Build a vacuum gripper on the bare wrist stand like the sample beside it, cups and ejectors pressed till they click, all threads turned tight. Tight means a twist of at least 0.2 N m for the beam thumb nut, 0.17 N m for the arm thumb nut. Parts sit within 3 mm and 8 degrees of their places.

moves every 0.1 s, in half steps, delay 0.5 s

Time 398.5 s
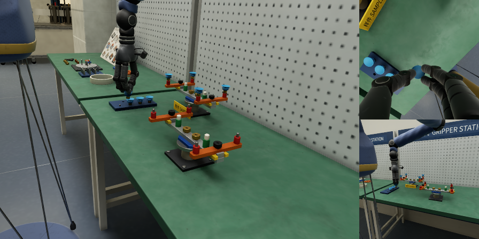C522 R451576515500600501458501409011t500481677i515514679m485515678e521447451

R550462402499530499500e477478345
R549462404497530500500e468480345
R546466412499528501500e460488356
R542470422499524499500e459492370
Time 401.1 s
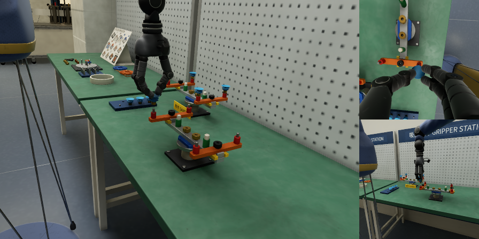C522 R481562460504600500414503449011t500481677i515514678m485515678e513438366

R496502501
hold
hold
hold
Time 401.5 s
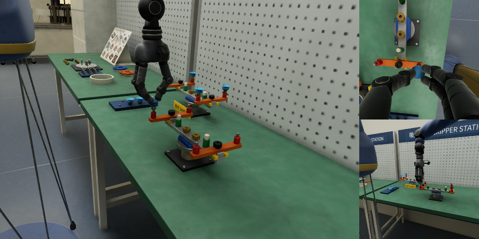C522 R481566459503600500414503449011t500481677i515514678m485515678e513441367

R497502503
R499506501
R497508500e497500497
R497510500e497504494
R497514500
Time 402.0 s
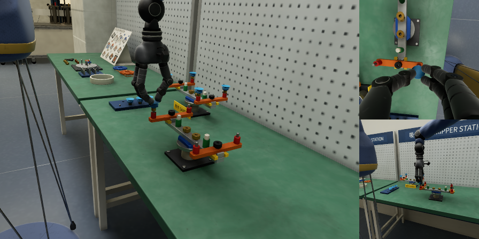C522 R481567460504600500414503449011t500481677i515514678m485515678e514441367

R499520499
R499522499
R497524500
hold
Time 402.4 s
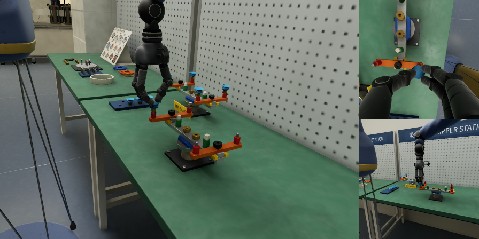C522 R481567460504600501414503449011t500481677i515514678m485515678e514441367

hold
R497516500
R497508500
R497504500
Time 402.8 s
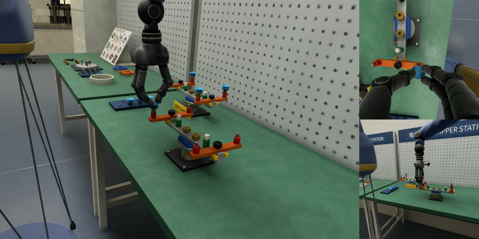C522 R481568460504600501414504449011t500481676i515514678m485515678e514442367

R497500500
R497498500
hold
hold
R496496501t500506498i500493498m500495498
